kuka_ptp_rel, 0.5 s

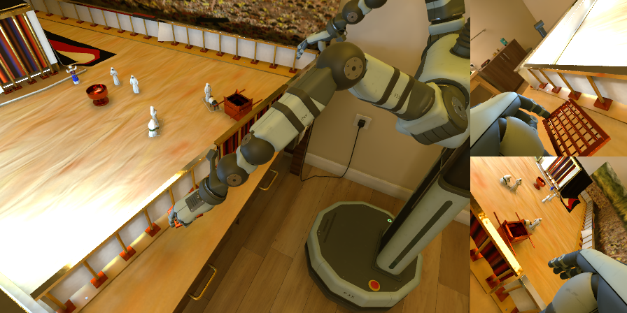R joints 154 14 48 123 48 -5 11, 460 -81 264, 0 0 -100, 100 0 0, 81, tips 13 -10 103, 18 89 104, 3 90 105, -11 90 102. L joints 127 25 -46 80 -19 -3 35, 507 627 155, 21 -7 -98, -49 -87 -4, 48, tips 13 3 104, 12 -77 105, 5 -38 53, -9 -36 47. Torso joints 700. Camera 209 911 779, 35 -60 -72, -87 -50 0

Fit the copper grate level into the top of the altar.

R: PTP_REL {A1 0.04, A2 -0.10, A3 0.08, A4 0.02, A5 0.04, A6 -0.03, A7 0.12}
L: PTP_REL {A1 3.59, A2 -14.77, A3 0.96, A4 10.97, A5 -2.61, A6 2.79, A7 -4.53}
L: GRIP(32.9)
